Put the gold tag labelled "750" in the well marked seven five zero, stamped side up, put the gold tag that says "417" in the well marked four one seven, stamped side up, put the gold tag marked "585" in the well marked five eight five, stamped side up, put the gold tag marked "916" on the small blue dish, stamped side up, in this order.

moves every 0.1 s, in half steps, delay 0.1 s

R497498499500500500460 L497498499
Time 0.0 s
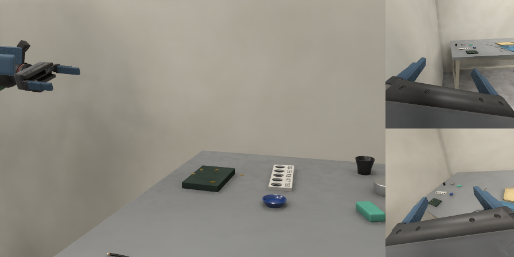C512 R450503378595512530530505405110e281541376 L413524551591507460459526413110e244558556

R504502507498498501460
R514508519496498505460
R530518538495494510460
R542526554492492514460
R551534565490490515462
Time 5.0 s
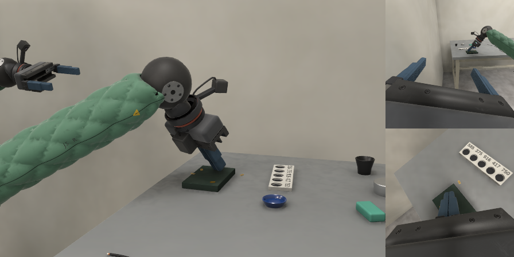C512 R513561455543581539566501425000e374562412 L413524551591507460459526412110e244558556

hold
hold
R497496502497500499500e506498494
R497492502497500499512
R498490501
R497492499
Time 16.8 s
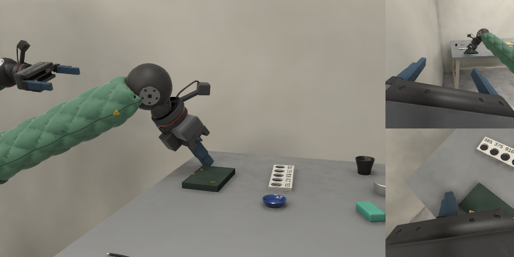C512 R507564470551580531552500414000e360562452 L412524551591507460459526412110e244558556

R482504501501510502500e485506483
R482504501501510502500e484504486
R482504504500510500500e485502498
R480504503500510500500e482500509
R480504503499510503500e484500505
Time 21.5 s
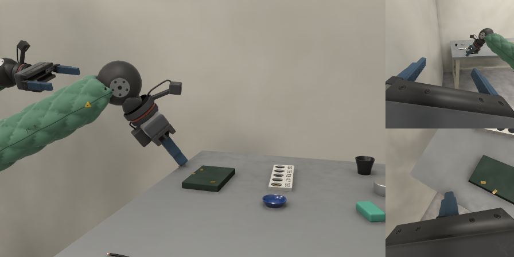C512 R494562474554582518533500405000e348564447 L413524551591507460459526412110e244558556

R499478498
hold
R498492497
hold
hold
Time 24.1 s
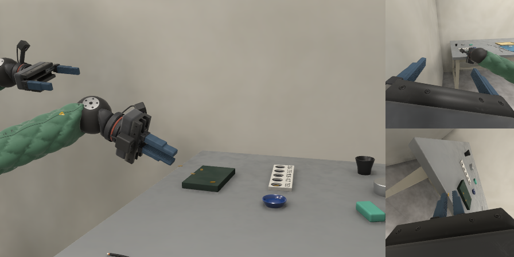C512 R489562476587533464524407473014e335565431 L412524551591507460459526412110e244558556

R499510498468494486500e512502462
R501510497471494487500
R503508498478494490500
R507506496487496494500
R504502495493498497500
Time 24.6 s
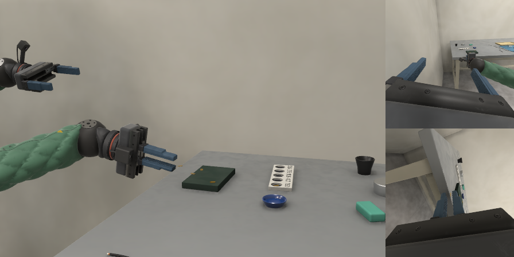C512 R490565476591518463516402493014e338566423 L412524551591507460459526412110e244558556

R501500497
hold
hold
R506498494
R514498492
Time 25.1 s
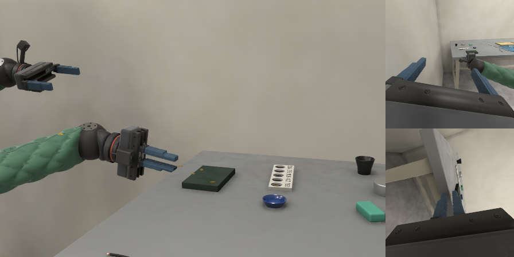C512 R491565476591517463516401494014e338566422 L412524551591507460459526412110e244558556

R515498491
R512498493
hold
hold
hold
hold
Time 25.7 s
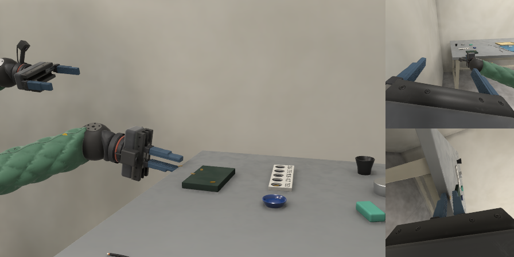C512 R493565474591517463516402494014e340566422 L412524551591507460459526412110e244558556

R503496498
R505496497
hold
hold
R501496497
R499496498502500499485
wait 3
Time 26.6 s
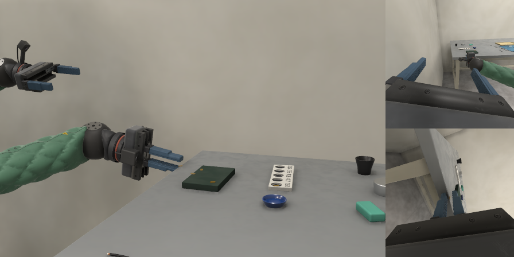C512 R493565475591518463516402493014e340566423 L413524551591507460459526412110e244558556

hold
hold
hold
hold
R501482497
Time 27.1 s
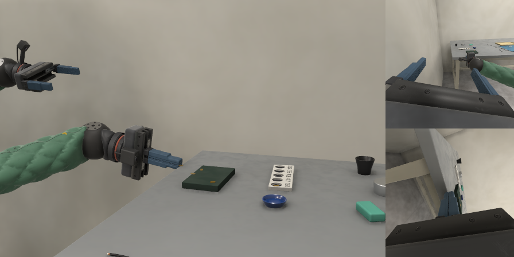C512 R493565475591518463516402493000e340566423 L412524551591507460459526412110e244558556

R504468495504500502500
R508470493514500508500
R510480489524502513500e507500524
R511484487531504516500e511500526
R514482484534504517500
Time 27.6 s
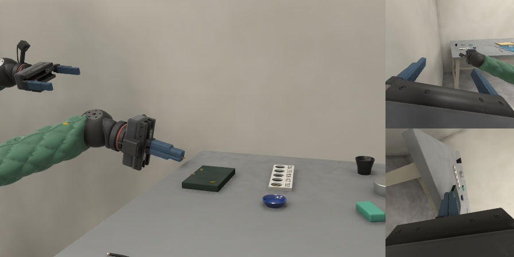C512 R495559473589530465524405479000e341566427 L412524551591507460459526412110e244558556

R517484482535502519500
R519486481535502519500
R519490481535502519500e528498523
R519492481535502519500e533498520
R519492481535504519500e533498520
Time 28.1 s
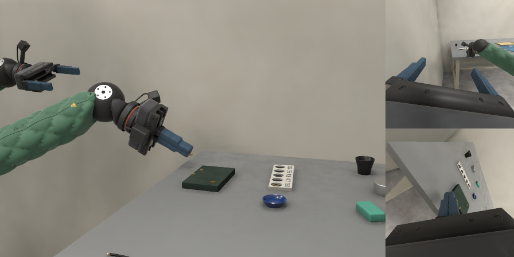C512 R499557469582551475536419453000e345565433 L412524551591507460459526412110e244558556

R517496482535504519500e532498522
R516496483535502519500e534498521
R516498481535502519500e536498520
R518498480535502519500e539496518
R519500481535502519500e541494517
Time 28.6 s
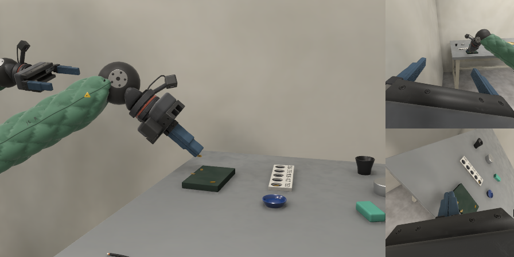C512 R504556465572569492546444431000e353565438 L412524551591507460459526412110e244558556

R520500479535504519500e544494518
R520502479535504519500e544492518
R521502480535502519500e545492517
R521500480535502519500e545490517
R517500482532502518500e544492515
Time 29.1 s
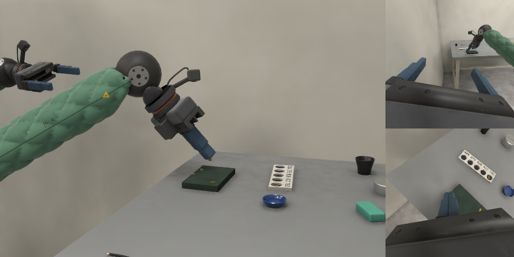C512 R510557460559580514551477417000e363563442 L413524551591507460459526412110e244558556

R516500483528502516500
R512498486521502511500
R506498491514502508500
R501498495
hold
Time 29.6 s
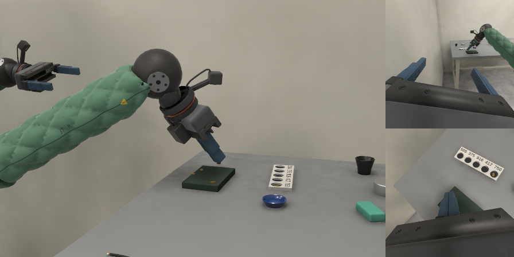C512 R513558457550581530551500414000e370562444 L413524551591507460459526412110e244558556

R499496498500500500500
hold
R499498498
R499506498
R499510498
R497510499
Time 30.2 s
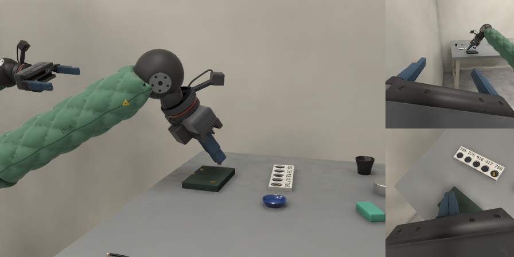C512 R513559457550581530551500414000e369562444 L413524551591507460459526412110e244558556

R497504499
R498502501
R500500500500500500512
hold
hold
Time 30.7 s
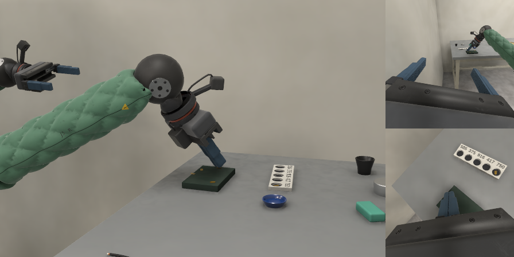C512 R513560457550581530551500414012e369562444 L412524551591507460459526412110e244558556

hold
hold
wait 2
R500498500
R503498501500500500488
hold
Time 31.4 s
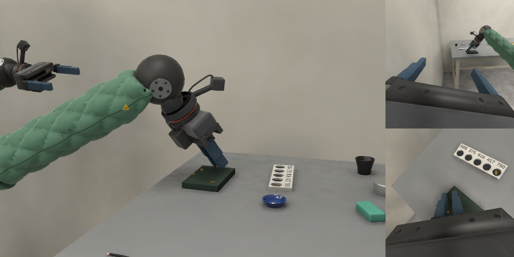C512 R514560457550581530551500414012e369562445 L413524551591507460459526412110e244558556

hold
hold
R497496499
R501484497500498500500
R506470494502496499500
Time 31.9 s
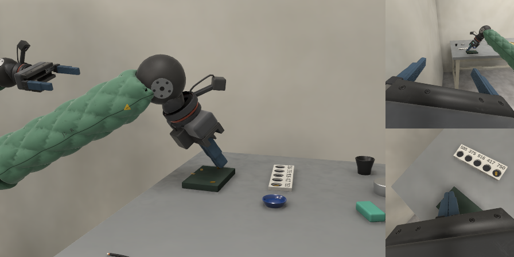C512 R514560457550581530551500414000e370562445 L413524551591507460459526412110e244558556

R521470485502488499500e541494471
R537482473502478499500
R557492458502472499500
R568496449502468499500
R568496449501466497500
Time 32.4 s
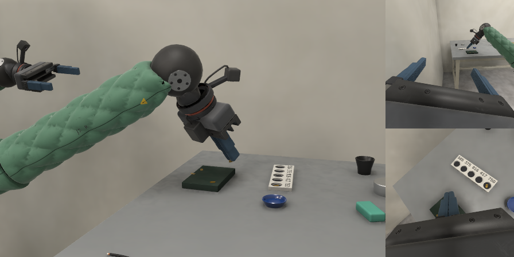C512 R525556450544581540567500426000e385559433 L413524551591507460459526412110e244558556

R561498454502468496500
R548502464503474498500
R536510471502480499500e549480458
R524514481501484497500
R514516489501488497500
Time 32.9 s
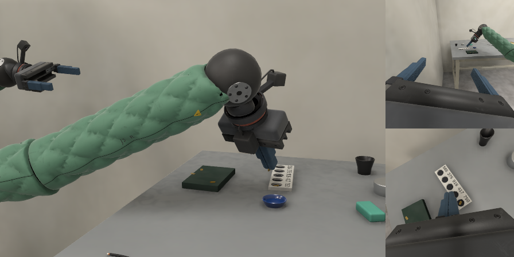C512 R537558441535579549581500442000e399554420 L413524551591507460459526413110e243558556

R506508494
hold
hold
R497498502
hold
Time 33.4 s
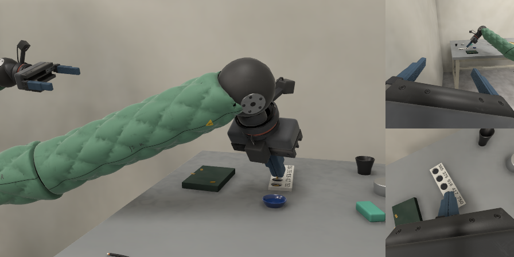C512 R539560440534579551583500445000e400554419 L413524551591507460459526413110e243558556

hold
R497494502
R496494505
hold
hold
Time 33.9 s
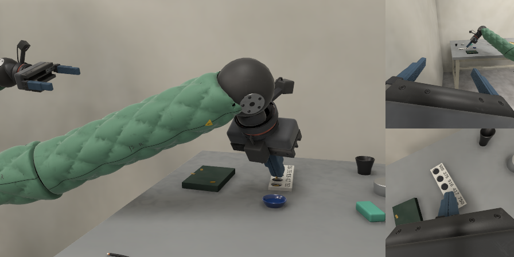C512 R539560441534579551583500445000e400554420 L413524551591507460459526412110e243558556

hold
R505498509
R509502515
R507504515
R501506506
R498502501
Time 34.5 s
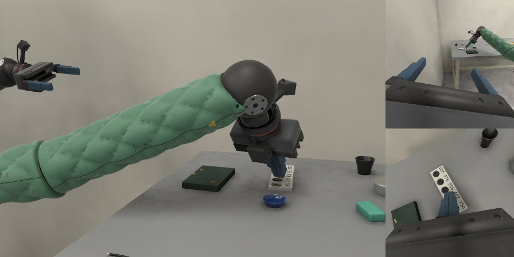C512 R540562443534579551583500445000e401553421 L413524551591507460459526412110e244558556

R497500499500500500510
R497498499500500500507
hold
hold
hold
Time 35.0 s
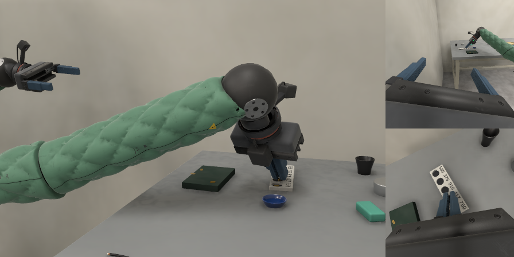C512 R540562443534579551583500445004e401553421 L413524551591507460459526412110e243558556

R495494503
hold
R493496504
hold
R494496501
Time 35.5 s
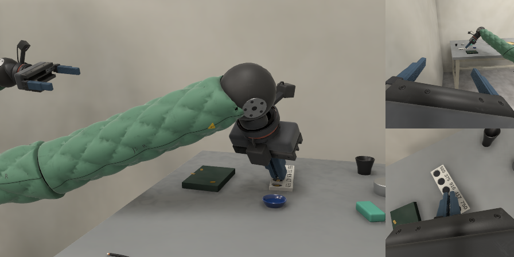C512 R540562443534579551583500445004e400554422 L413524551591507460459526413110e243558556

hold
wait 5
R497494499
hold
hold
hold
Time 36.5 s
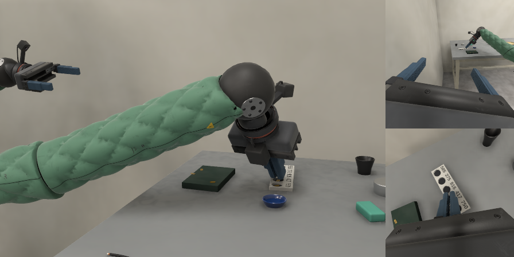C512 R539562443534579551583500445004e400554421 L413524551591507460459526412110e243558556

R498482501500498500500
R494466501498494501500
R481460507498488501500
R463468516498482501500
R440480525498474501500
R425492531498470501510
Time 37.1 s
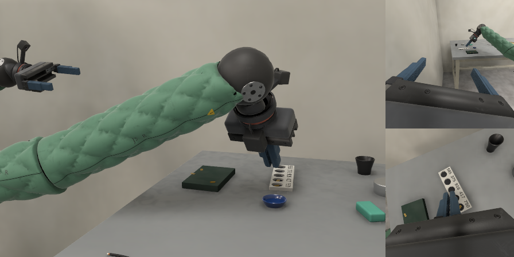C512 R535555445528580553588500453004e399554419 L413524551591507460459526413110e243558556

R418498534498466501500
R416498535499464503500e472510477
R419498533498464504500
R427498530498466504500e481504458
R438500526498472501500e486500438
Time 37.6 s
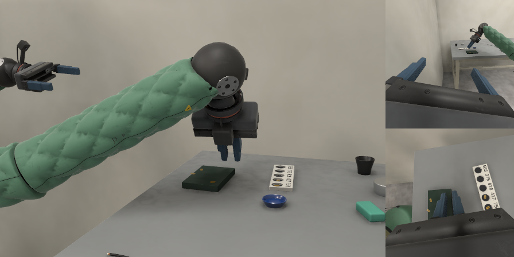C512 R513555454509582557599501484014e391557412 L413524551591507460459526413110e244558556

R450504518500478500500e491494431
R462508514501484502500e493494443
R473508509501490502500e498494462
R483506506e501496478
R492500502500498500500e503498493
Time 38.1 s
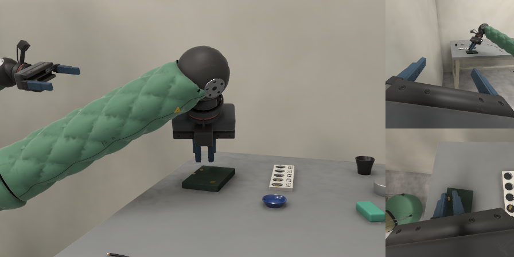C512 R504558457501582557600501497014e388556399 L413524551591507460459526412110e244558556

hold
hold
R498506501
R498516501
R498518501
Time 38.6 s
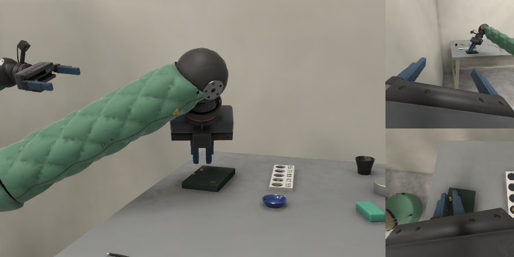C512 R504559458500582557600501497014e388556399 L413524551591507460459526413110e244558556

R498510501
R498504501
R497502502500500500486
hold
hold
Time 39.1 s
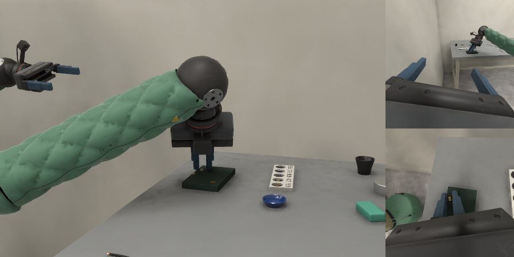C512 R504561458501582558600501497014e387556399 L413524551591507460459526412110e244558556

hold
hold
hold
hold
hold
R497498502
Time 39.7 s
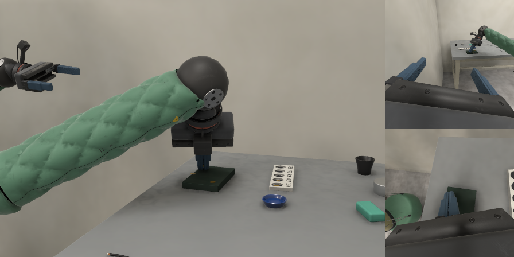C512 R505561458501582558600501497000e387556399 L413524551591507460459526412110e244558556

R497492502499500498512
hold
R496492500
hold
hold
hold
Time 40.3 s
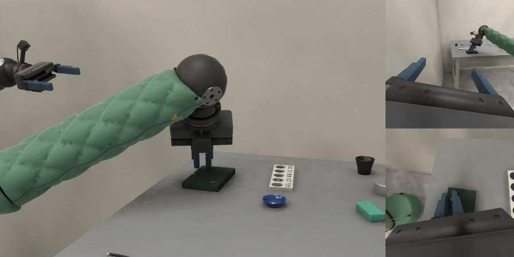C512 R504560458502582557600500497012e387556399 L413524551591507460459526413110e244558556

R498498501
R500498500500500500488
hold
R498496501
hold
R498492501
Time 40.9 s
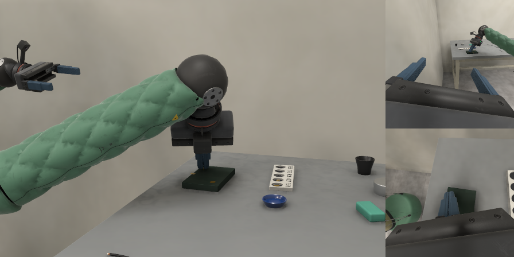C512 R505560458501582558600500497000e387556399 L413524551591507460459526413110e244558556

R503478501500502500500
R510466501500506500500
R525470503501518497500
R540484504502528499500
R551494504502534499500
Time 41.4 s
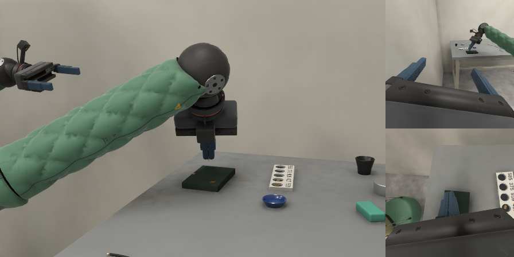C512 R510556458508581557599500486000e390556403 L413524551591507460459526412110e244558556

R563494504502538499500
R568496503502540496500
R569496505502540496500
R568496503502538499500
R565496503502538499500
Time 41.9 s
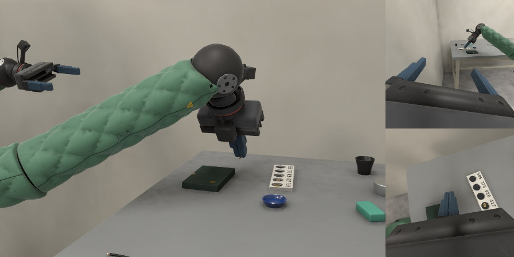C512 R527555459528580553589500453000e395555414 L413524551591507460459526412110e244558556

R559496501501540497500
R552498501501538497500
R546506502501532497500
R542512503501526497500e516492530
R532516502501520497500e511494522
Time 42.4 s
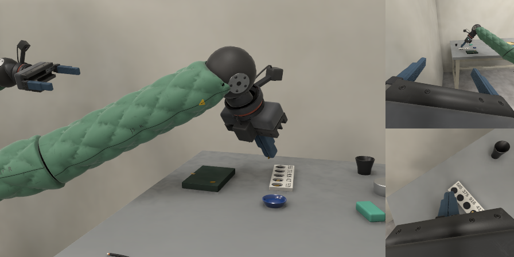C512 R542558460544579543569500428000e399554425 L413524551591507460459526412110e244558556

R519514500500516500500e505498516
R507508500e503500512
hold
R497496499499500498500
hold
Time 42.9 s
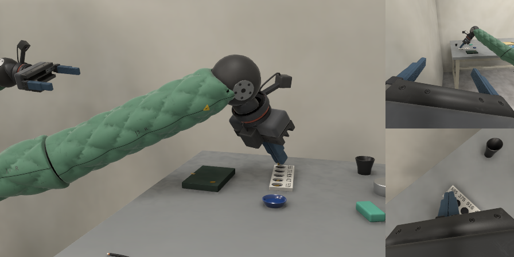C512 R544560460546579540566500425000e399554426 L413524551591507460459526412110e244558556

R498496501
R504498507
R510502513
R506504510
R500506504
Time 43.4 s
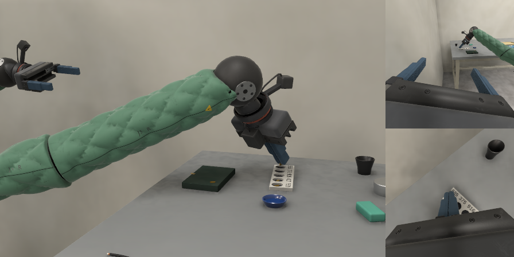C512 R546561462546579540566500425000e400554428 L413524551591507460459526412110e244558556

R497504499
R497500499502500499510
R497498499502500499507
R498498501500500500500
R498496501
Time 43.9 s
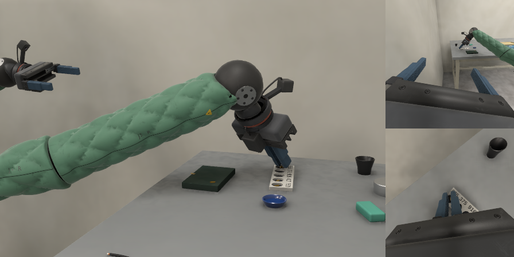C512 R546562462547579541566500425004e400554428 L413524551591507460459526412110e244558556

hold
R497496502
R495496503
R493496504
hold
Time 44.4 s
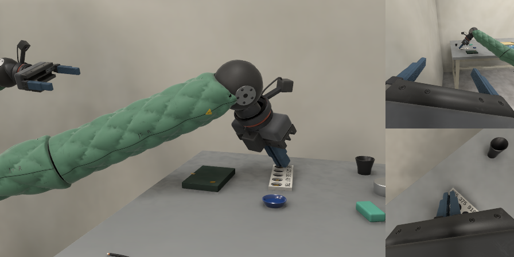C512 R545562462546579540566500425004e399554428 L413524551591507460459526412110e244558556

R497496502
hold
hold
R497476499500504500500
R493460497499508503500
R480460486499516505500
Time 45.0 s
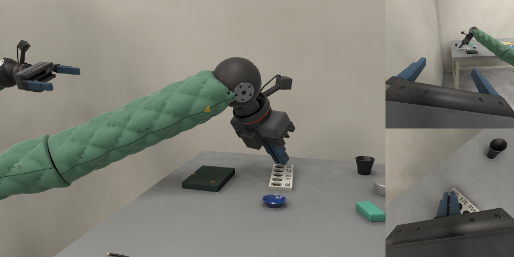C512 R545559462547579539564501423004e400554429 L413524551591507460459526412110e244558556

R464474475498524508500
R449486466497530511500e464510552
R443492460496536512510e457508592
R440496459496538512500e456502616
R436500457497538514500e460494623
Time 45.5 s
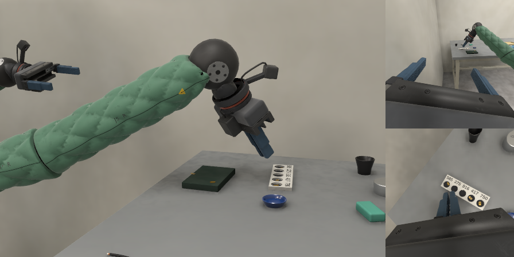C512 R533555453548584524540503409012e390556445 L413524551591507460459526412110e243558556

R435500455495538515500e465484624
R438498456495538515500e472476615
R438500456495538515500e476480587
R443500457495536515500e479490550
R450504460496532512500e480500521
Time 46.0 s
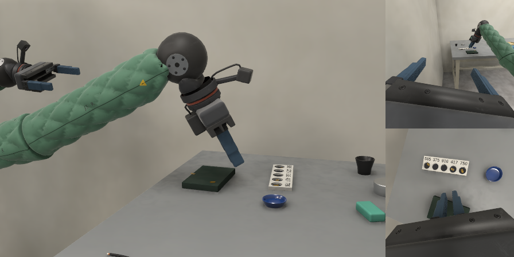C512 R518556442543590507508504400014e381552469 L412524551591507460459526412110e244558556

R459506467496526509500e481508495
R468512475497520507500e481514476
R477512481499516505500e486512473
R487506489e495506484
R495500496
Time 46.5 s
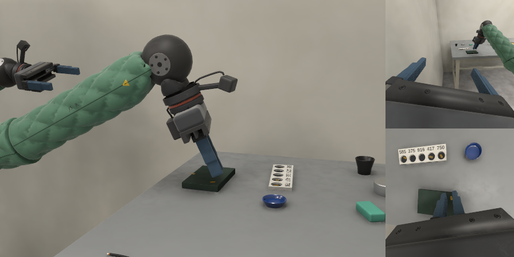C512 R510558436538593498491502400014e377555466 L413524551591507460459526412110e244558556

hold
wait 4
R498498497
hold
R499498498
hold
